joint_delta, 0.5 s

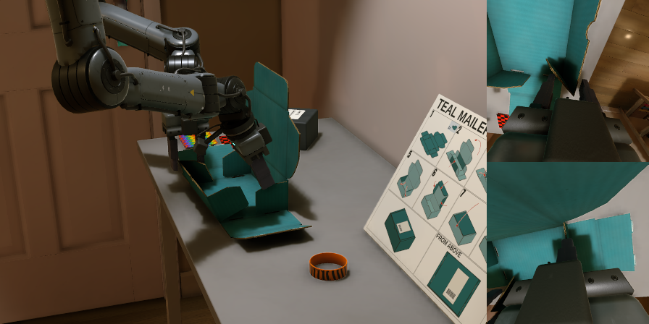R joints 0 18 -42 88 4 -59 41, 418 -119 78, 39 1 -92, 0 -100 -1, 0. L joints 11 18 -49 84 -60 -67 17, 301 78 66, -1 0 -100, -100 -1 1, 50. Torso joints 729. Base. Camera -63 -1580 706, 27 90 -36, 95 -30 -4

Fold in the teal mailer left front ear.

R506496498482502509500501 L477463600553293434623499 B500500500
